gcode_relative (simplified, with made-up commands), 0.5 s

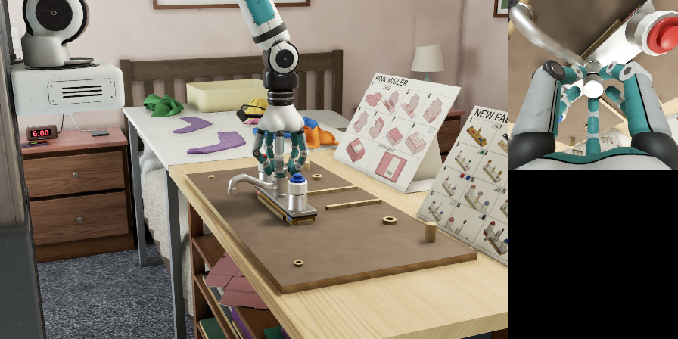R 514 -66 112, 0 0 -100, 99 -16 0, 40, tips 0 -28 147, 26 -8 147, 16 22 147, -16 23 147, -27 -9 147. Base. Camera 3 -1258 457, 34 91 -26, 93 -35 -2

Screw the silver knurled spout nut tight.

G91 G1 X-0.3 Y0.0 Z0.3 A-0.2 B-0.5 C56.9 S39.6
